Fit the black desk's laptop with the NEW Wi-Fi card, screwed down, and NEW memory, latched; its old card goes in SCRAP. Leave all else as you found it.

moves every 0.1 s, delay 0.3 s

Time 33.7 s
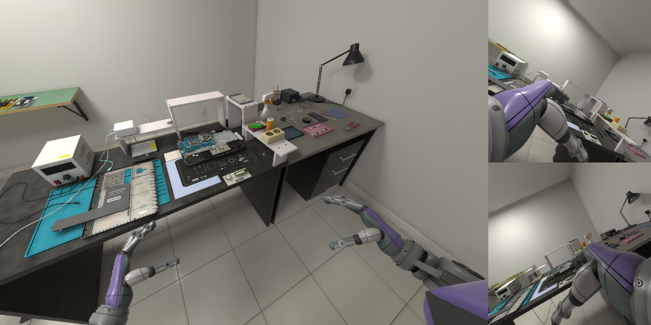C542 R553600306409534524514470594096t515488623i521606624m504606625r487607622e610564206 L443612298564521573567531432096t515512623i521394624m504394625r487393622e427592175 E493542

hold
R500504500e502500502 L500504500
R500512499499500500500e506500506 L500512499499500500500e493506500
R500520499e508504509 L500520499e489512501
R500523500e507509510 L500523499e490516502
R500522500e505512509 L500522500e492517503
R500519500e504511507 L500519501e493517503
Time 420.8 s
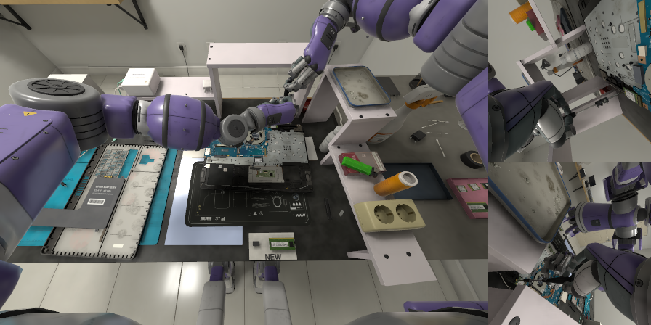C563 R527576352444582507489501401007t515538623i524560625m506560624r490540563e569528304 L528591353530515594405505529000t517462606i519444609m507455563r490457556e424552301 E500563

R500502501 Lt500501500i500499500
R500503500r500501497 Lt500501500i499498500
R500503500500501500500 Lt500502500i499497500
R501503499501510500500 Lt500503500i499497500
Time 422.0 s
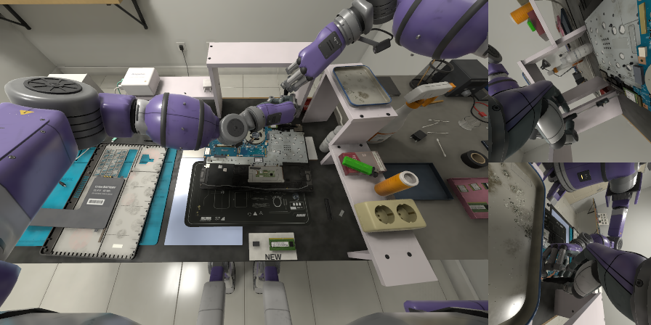C563 R528576352460582540432502427007t513537624i523558624m506559624r490542556e596527289 L528591353530515594405505530009t517470606i518436608m507455569r490460562e424552301 E500563

R497503498500527502500 Lm500500501
R498503499500522501500e497476499
R498503498500520501500e495478501
R497504498500519500500e498496502
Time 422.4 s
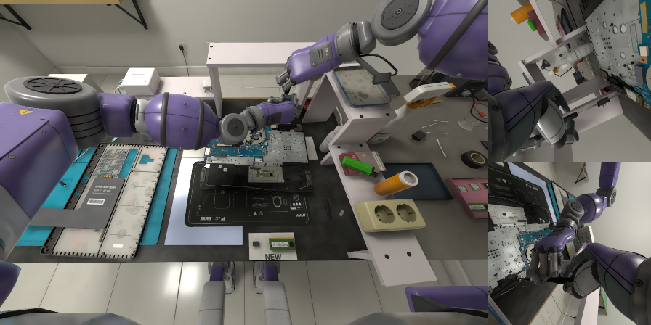C563 R528576351489582557403502478007t514537624i523558624m506559624r489543556e605520279 L528590353530515594405505530009t518470606i518436608m506456573r490460565e424552301 E500563

R497504498499524500500e500517505
R498504500500529500500t506520492i499492498e497520509
R498503502501532500500e489514515 Le499501500
R496503502501538500500
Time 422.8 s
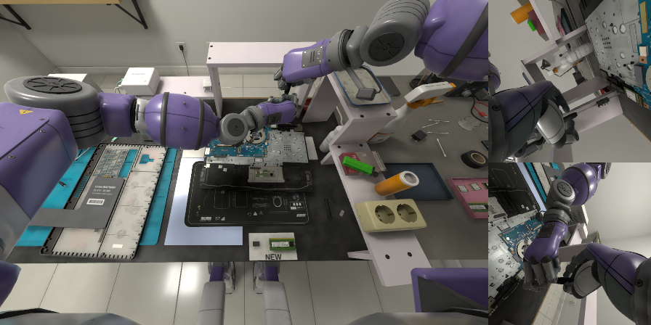C563 R528576350504581558400501505007t514537624i523558624m506559624r489543556e604513278 L528590353530515594405505529008t518470606i518436608m506456574r490460566e424551301 E500563

R496503503501544501500
R496503503501547501500e456505537
R497503503501548500500e447501537
R497503503501548500500
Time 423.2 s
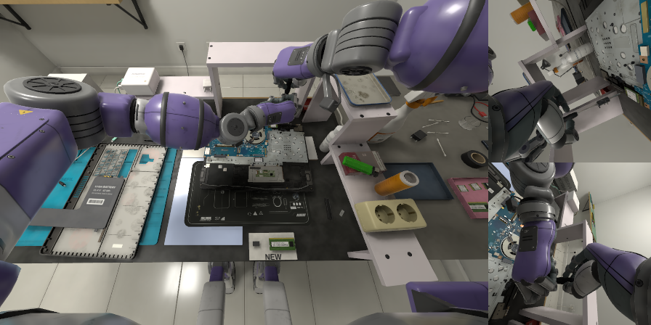C563 R527576350532581549415501553007t514537624i524558625m506559624r489543556e599519285 L528590353530515594405505529008t518470606i518436608m506456574r490460566e424552301 E500563

R497503504500548500500
R498503504500548500500t507521491i498492497e444501522
R499503503500548499500e444486516
R501503503500547499500e445477510
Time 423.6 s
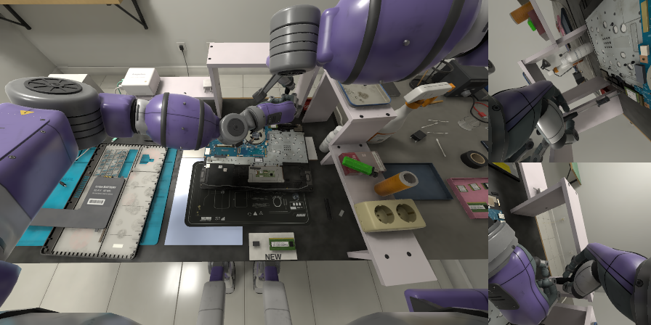C563 R526576351555582518470499595007t514537624i524558625m506559624r489543556e580521300 L528591353530515594405505529008t518470606i518436608m506456574r490460566e424552301 E500563

R501503504500547500500e446482506
R502502505501548500500t504519492e452498503
R503502505501548500500e456513502
R503502503501539500500e463512500
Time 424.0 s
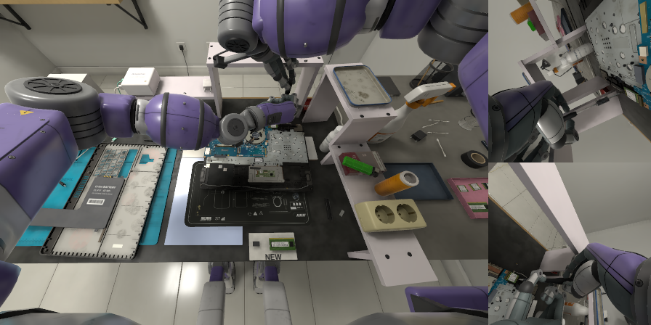C563 R526576351553582478540499592005t516538623i523557624m506559624r489543556e556516307 L528590353530515594405505529008t518470606i518436608m506456574r490460566e424552301 E500563

R501502501501530500500e467506497
R500502500501517500500
hold
R500502500500501500500
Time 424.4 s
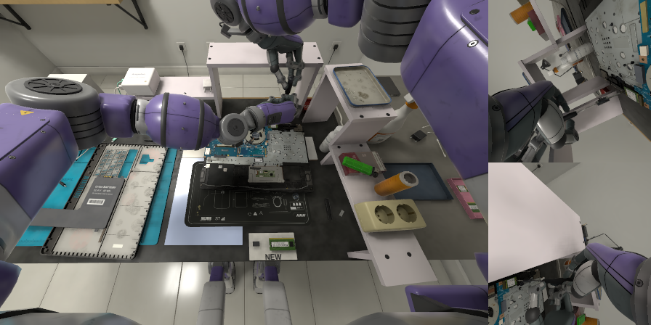C563 R526576352528582450588499548005t516538623i523557624m506559624r489543556e538518308 L528591353530515594405505529008t518470606i518436608m506456574r490460566e424552301 E500563

hold
hold
R499502499 Lt500496500i501505499
Rt502519492 Lt500495500
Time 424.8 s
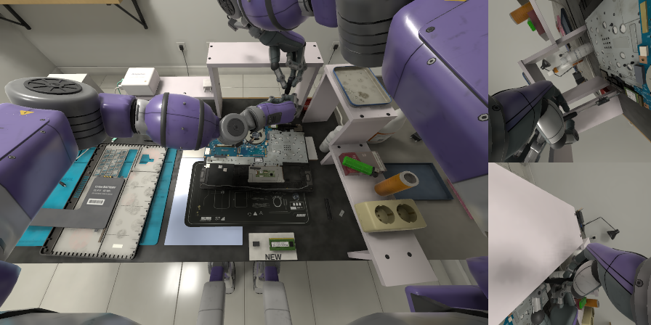C563 R526576352520583447594498534005t517538623i523557624m506559624r489543556e533519307 L528591353530515594405505530008t518470606i518436608m506456574r490460566e424552301 E500563

R499502499 Li501505500
Li500505500
L500502500i500505500
Lt500499500i500505500
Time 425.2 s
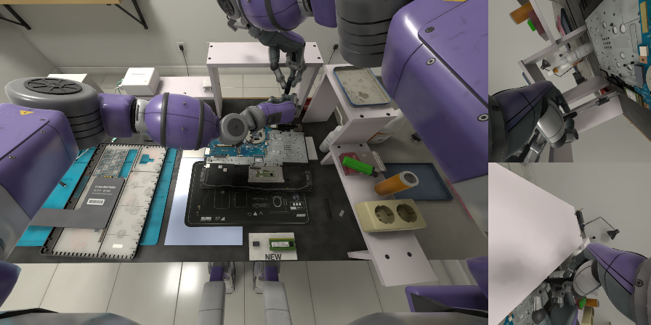C563 R526576352520582447594498534005t516538623i523557624m506559624r489543556e533519307 L528591353530515594405505530004t518467606i518439608m506456574r490460566e424552301 E500563

L500502501t500498500i500499500
Lt500497500
Lt500496498i501506497
L500500500t502486491i504518490m500500497r500499498
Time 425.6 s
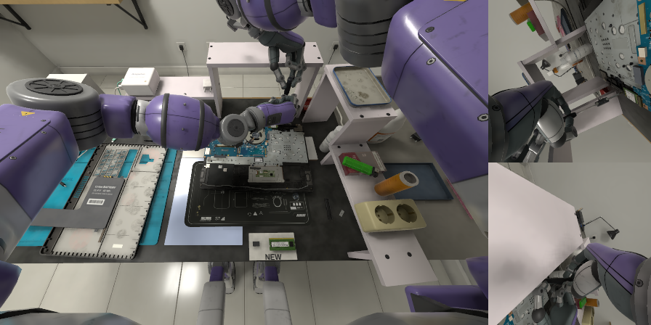C563 R525576351520583447594498534005t516538623i523557624m506559624r489543556e532519307 L528591352530515594405505530000t518464606i518444608m506456574r490460566e424552301 E500563

Rt501514495i499495498m500493497 Lt504477483i506525481r500500497
R500501500t500505498i500498499m500498499 L500501500t504474479i507527477m500500497
R500500500t501500500i500501500m500501500 L500502501t504472478i507527476m500500497r500500497
Rt500499500i500502500m500501500 Lt504474479i507526477m500500497r500500497
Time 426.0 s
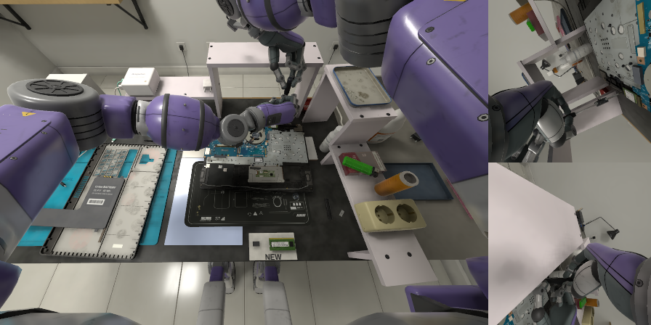C563 R525576351520583447594498534005t516538623i523557624m506559624r489543556e532519307 L528591353530515594405505530000t518463606i519444608m506456573r490460565e424552301 E500563

R500499500499499500500t500499500i500502500m500502500 Li507527477m500500497
R500499500499490500500t500498500i500502500m500502500 Lt505474479i507528476m500500497r500499497
R499499501500478500500t500497500i500503501m500503500 Lm500500497
R498499500500465500500i500502500m500502500 Lm500500497r500499497
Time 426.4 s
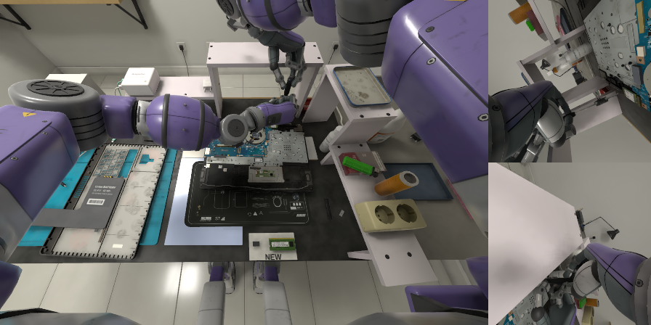C563 R525576351520582447594498534009t516536624i524559624m506561625r489543556e533519307 L528591353530515594405505529000t517462606i519445608m506456569r490460561e424553301 E500563

R497499497500456500500t500497500m500499500r500500501
R497499495499452500500 Lm500499498r500499498
R498500494499449499500m500499500
R499501494499448499500e547484490
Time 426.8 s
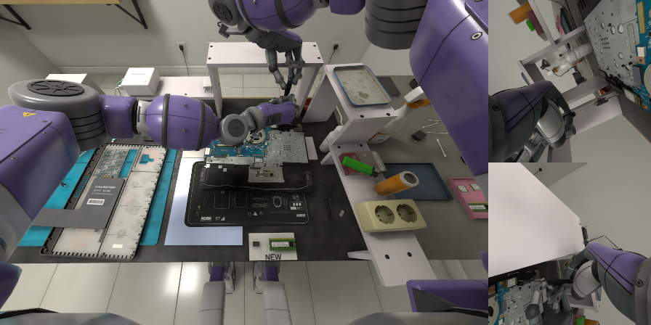C563 R526576352536582456579498562015t516533624i524562625m506564625r489543556e539512307 L528591353530515594405505529000t517461606i519444609m507456565r490459558e424552301 E500563

R500501494499450500500e550488487
R501501494499450500500e553489482
R503501494499450500500e562502478 L499502499
R504501495498449500500e568512472
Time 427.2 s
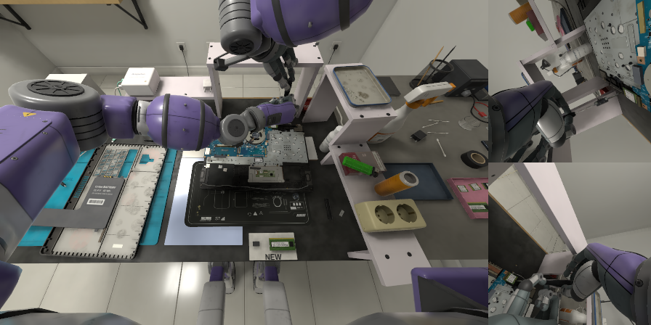C563 R526575351558581493515498599017t516531624i524562624m506563625r489543557e557502304 L528591353530515594405505529000t517461606i519444609m507455563r490458556e424553301 E500563

R505502496498450500500e565519467
R505502497499450500500e558521464
R506502498499452500500e539507468
R505501500500465500500
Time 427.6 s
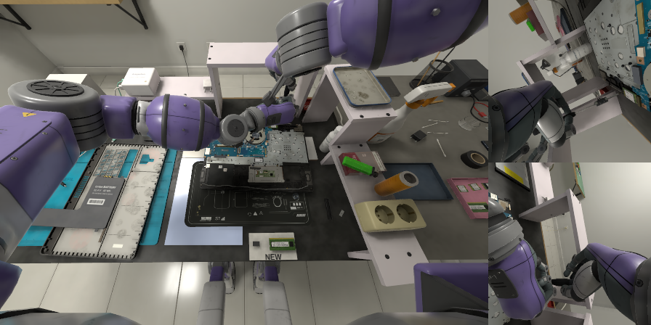C563 R526575350548581534442500582017t516531624i524562624m506563625r489543557e582502294 L528591353530515594405505529000t517461606i519444609m507455563r490458556e424553301 E500563

R502499502500482501500t499500500i500501501r500498503
R501501502499491501500t499499500i500502501m500501500r500499505
R502501502499492500500r501499505
R501501500499492500500t500498500r501499505
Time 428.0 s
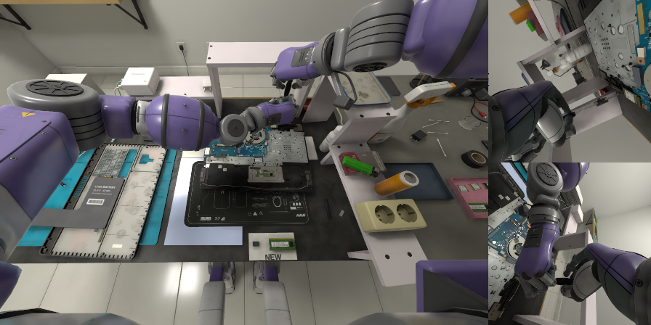C563 R526575350517581556404501527017t516531624i524562624m506563625r489543557e599505281 L528591353530515594405505529000t517461606i519444609m507455563r490458556e424552301 E500563

R501500500500492500500i500501500r501499504
R502500502500493500500m500501500r500499503e492487501
R502500502500493500500e501502500
R501501501500492500500
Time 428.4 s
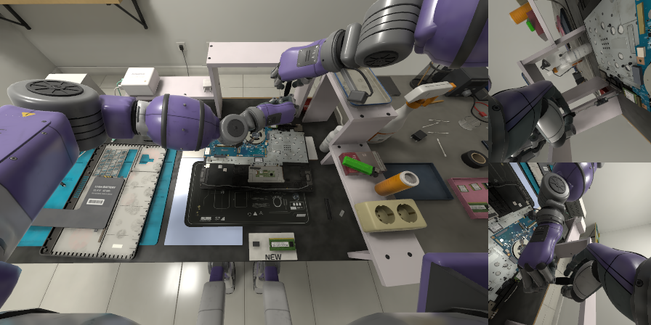C563 R526575350509581558401501514019t515530624i524564625m506564625r490541563e597499280 L528591353530515594405505529000t517461606i519444609m507455563r490458556e424552300 E500563

R501501500499491500500
R501500500499491500500
R501500499500492500500
R501501500500488499500
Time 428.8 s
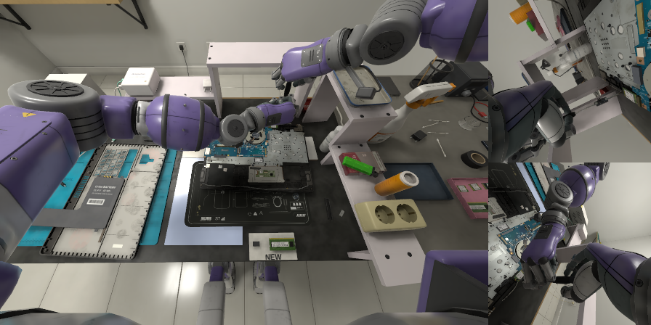C563 R527576351502581558400501502021t515529624i524565625m506565625r490540566e597499280 L528591353530515594405505529000t517461606i519444609m507455563r490458556e424553300 E500563

R503501501500479499500
R504501502500472500500
R503500502500468500500
R503500503500460499500
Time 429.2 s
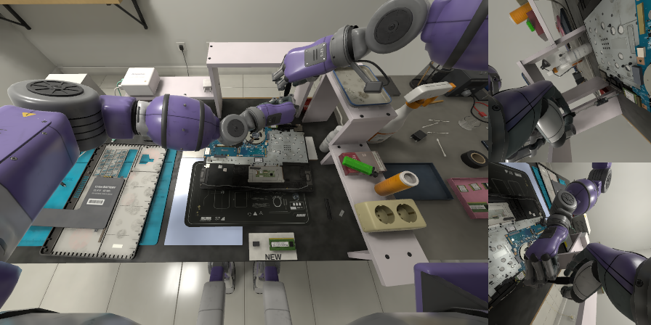C563 R527575350494582557401502488021t515529624i524565625m506565625r490540566e603511279 L528591353530515594405505529000t517461606i519444609m507455563r490458556e424553301 E500563

R503500504500453499500e467513533
R502500506500450500500e453511540
R501500506500451499500e441511543
R500501504499459498500
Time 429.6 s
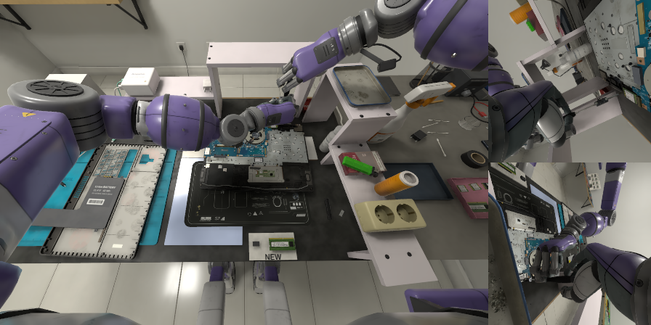C563 R527575351468582548418502443021t515529624i524565625m506565625r490540566e600523284 L528591353530515594405505529000t517461606i519444609m507455563r490458556e424553301 E500563

R500500503499469498500
R500500502500483498500
hold
hold
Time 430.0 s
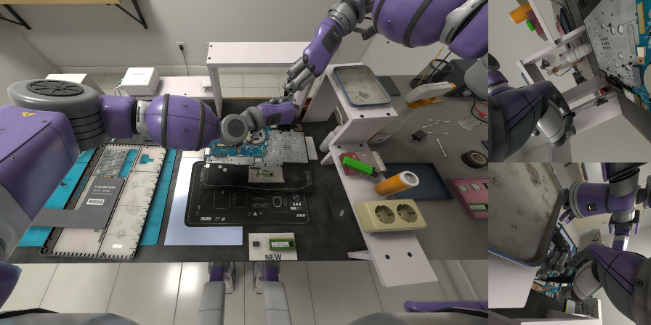C563 R527575351444582515474501403021t515529624i524565625m506565625r490540566e578528300 L528591353530515594405505529000t517461606i519444609m507455563r490458556e424552300 E500563

hold
hold
R500500501500500500500 Lt505474480i507528475m500500499r500499500
Rt500501500i500498500m500499500
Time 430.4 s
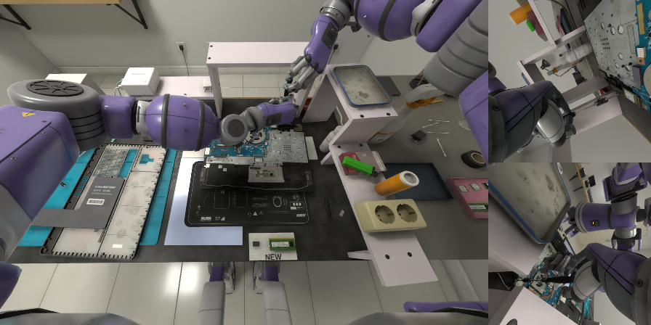C563 R527575351444582507489501401021t515529624i524565625m506565625r490540566e570528304 L528591353530515594405505529000t517461606i519444609m507455563r490458556e424552301 E500563

Rt500504500i500496500m500496500
R500501499i500496500
Ri500501500m500496501
R501500500t500503501i500502500m500496501
